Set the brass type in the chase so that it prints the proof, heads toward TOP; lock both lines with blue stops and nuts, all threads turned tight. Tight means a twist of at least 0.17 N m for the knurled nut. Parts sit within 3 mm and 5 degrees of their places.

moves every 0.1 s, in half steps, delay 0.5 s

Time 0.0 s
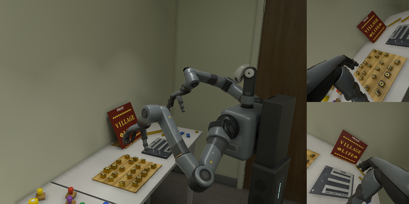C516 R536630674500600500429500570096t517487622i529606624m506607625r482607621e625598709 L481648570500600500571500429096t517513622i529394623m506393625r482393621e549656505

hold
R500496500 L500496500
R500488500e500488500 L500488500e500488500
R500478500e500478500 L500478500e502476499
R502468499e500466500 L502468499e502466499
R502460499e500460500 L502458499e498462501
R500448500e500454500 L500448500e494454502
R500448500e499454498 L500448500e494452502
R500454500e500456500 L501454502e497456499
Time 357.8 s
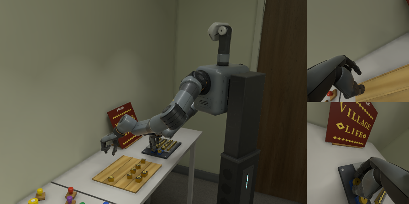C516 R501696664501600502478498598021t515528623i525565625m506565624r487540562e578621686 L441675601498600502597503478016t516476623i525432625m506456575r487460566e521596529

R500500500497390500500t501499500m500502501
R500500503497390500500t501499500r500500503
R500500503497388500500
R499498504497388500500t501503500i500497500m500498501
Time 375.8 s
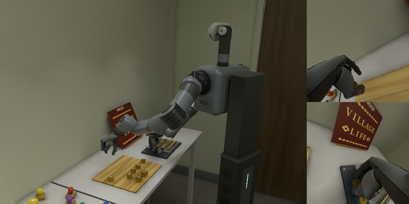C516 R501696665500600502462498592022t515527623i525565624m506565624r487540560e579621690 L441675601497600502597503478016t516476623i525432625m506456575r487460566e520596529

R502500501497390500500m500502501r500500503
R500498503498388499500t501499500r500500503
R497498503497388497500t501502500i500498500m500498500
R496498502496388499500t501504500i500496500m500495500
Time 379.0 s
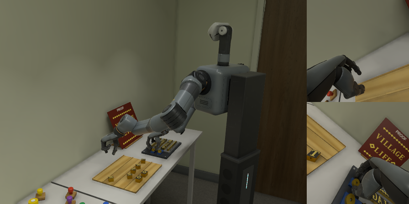C516 R502696665499600501406499534025t516526623i525567624m506567624r487540562e584611711 L441674601497600501597503478016t516476623i525432625m506456575r487460566e520596529

R496496502497398500500
R500498503498434499500
hold
hold
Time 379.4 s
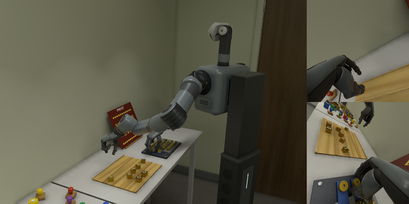C516 R502696665499600499411499454027t516525623i526569624m506568624r487540566e581595719 L441674602497600501597503478016t516476623i525432625m506456575r487460566e520596529

R500498500500500500500
Rt500502501i500499501m500497500
R497502500t500504501i500496501m500495500
R497506500500498500500i500496500m500495500
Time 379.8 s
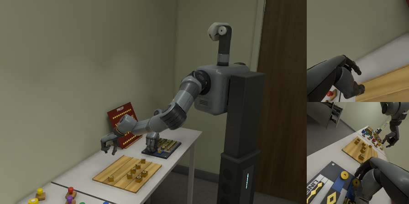C516 R502696665500600497453497412028t516525623i526569624m506569625r487540566e572589711 L441675601497600501597503478016t516476623i525432625m506456575r487460566e520596529

Rt500506500i499493500m500495500
R500502500500506500500t501504499i500497499m500499499
R500502497500546500500t501508498i500497499m500498499r500500498
R500502497500590500500t501512496i500496498m500497498r500500497
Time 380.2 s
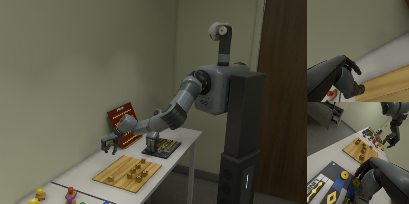C516 R502696665500600497453497412027t516525624i526569625m506568625r487540566e572589710 L441674601497600501597503478016t516476623i525432625m506456575r487460566e520596529

R503502497500610500500
R504502495500612500500t503513497i500495499m500496499r500500497
R501500496502612501500r500500497e544576503
R500500494502612501500t505511498
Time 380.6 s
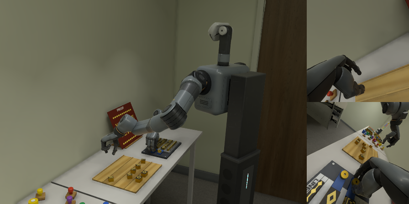C516 R502696665500600497449497414019t516528624i525564625m506563624r487540566e572590710 L441674601497600501597503478016t516476623i525432625m506456575r487460566e520596529

R498500493502612501500i499494498r500500497e506574455
R498500493503614500500
R497500495503614500500e481564416
R495498493502612501500t503509497i500497499m500499499r500500498
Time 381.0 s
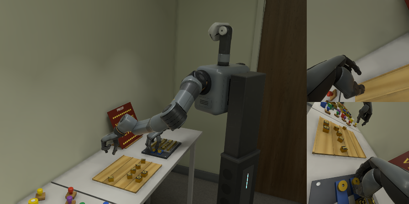C516 R502697666499600498403499476015t514531623i525563624m506561623r487540563e582596719 L441674602497600501597503477016t516476623i525432625m506456575r487460566e520596529

R495498493503612500500t501503499i500499500m500499500r500501500e473546389
R495498493503604500500t500499500i500501500m500501500r500500501e469528385
R497498495503568500500t501499500i500501500m500501500e475508421
R498498496502522501500t501498500i500502500m500502500
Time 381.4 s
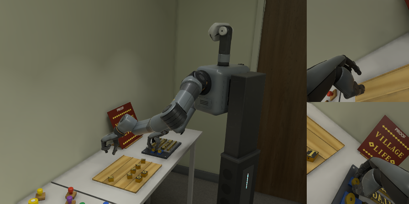C516 R502697665500600500417499555015t515530624i525562624m506560623r487540559e584611711 L441674602497600501597503478016t516476623i525432625m506456575r487460566e520596529

R498496499500460500500t501497500i500502500m500501499e504486545
R500494500499410502500t500495500i500505500m500503499r500500501
R502496501497390500500t501497500i500504500m500504500r500500504
R503500503497388500500t501498500r500500505
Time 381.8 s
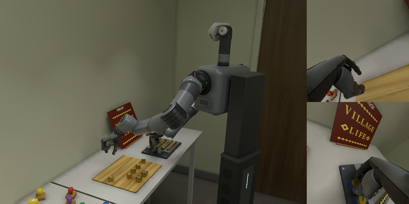C516 R501697665501600501478499598018t514528623i525564624m506563624r487541559e579621689 L441674601497600501597503478016t516476623i525432625m506456575r487460566e520596529

R502500501498388499500t502500500r500500505
R502500501498390499500e515434573
R502500501497390500500r500500502
R502500501497388500500e488426537
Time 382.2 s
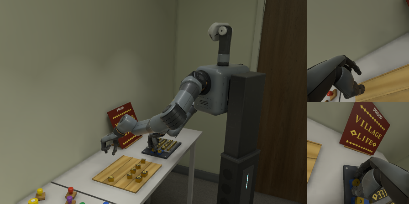C516 R501696665500600501443499582025t515525623i525567624m506565623r487540560e580618696 L441674601497600502597503478016t516476623i525432625m506456575r487460566e520596529

R500500503497388500500
R499498504496390499500t500503500i500498500m500498500
R497496500496390499500t500505500i500496500m500496500
R496496502497396500500e438470443
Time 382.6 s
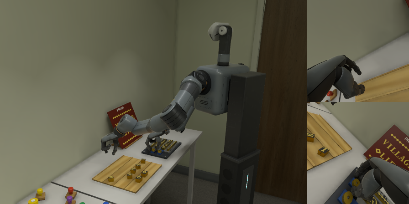C516 R502696665499600501401499514028t517524623i526569624m506569624r487540566e584607714 L441674601497600501597503478016t516476623i525432625m506456575r487460566e520596529

R496498502498432499500t500504500i500496500m500496500
R499502502498480499500t500499500i500496500m500496500e493512486
R500504500500542500500t500503499i500501500m500499500
R498504499500590500500t500507498i500499499m500499499r500500498
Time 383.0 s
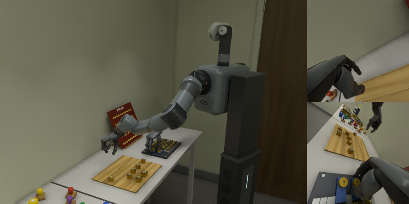C516 R502696665499600498422498437026t517525623i525568624m506568624r487540567e579592717 L441674602497600501597503478016t516476623i525432625m506456575r487460566e520596529

R500502497500610500500t501512497i500498499m500498498r500500497
R501502496502612501500e558564528
R501500496502612501500t503511497i500496499m500498499r500500497
R498500496502614501500t503509498m500498500r500500497e526578478
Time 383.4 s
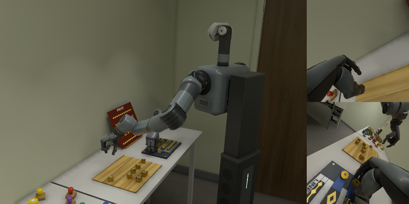C516 R502696665500600497449497414020t517527624i525563624m506563624r487540567e571589710 L441675601497600502597503478016t516476623i525432625m506456575r487460566e520596529

R497500495502614501500
R497498495503612500500t503509498r500500497e491570433
R497498495503612500500
R497500495503612500500t504510497i500496499r500501497e476556401
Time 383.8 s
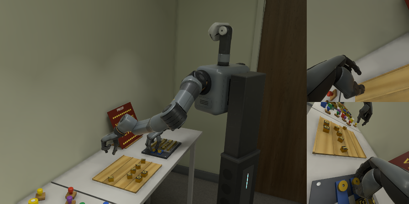C516 R502697665499600499403499476016t515530623i525564624m506562623r487540564e582596719 L441674602497600501597503477016t516476623i525432625m506456575r487460566e520596529

R495498496503612500500m500498499e466540391
R495498496503604500500r500501498e463522388
R497498495503568500500t504511498r500501498
Rt504510498i500495499
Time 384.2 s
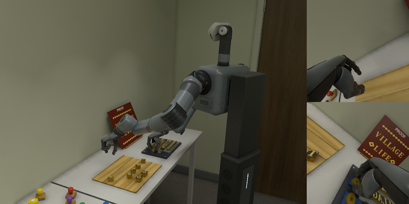C516 R502697665500600500417500555016t515530623i525563624m506561623r487540560e585612711 L441674602497600501597503478016t516476623i525432625m506456575r487460566e520596529

hold
hold
R500500500
hold
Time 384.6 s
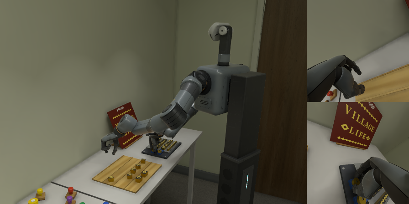C516 R502697665501600501478499598015t515531622i525564624m506561623r487542558e579621689 L441674601497600501597503478016t516476623i525432625m506456575r487460566e520596529

hold
hold
R500500500
hold
